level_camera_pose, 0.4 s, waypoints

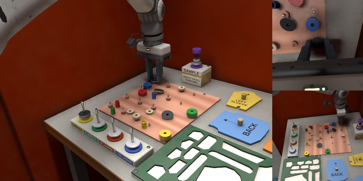R 34 346 780, 0 100 0, -70 -1 71, 31. Base. Camera 368, -4 45 89, 100 9 0
R509586445500600500430499571031 B500500500

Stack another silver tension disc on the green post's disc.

R508581444500600500429500570021
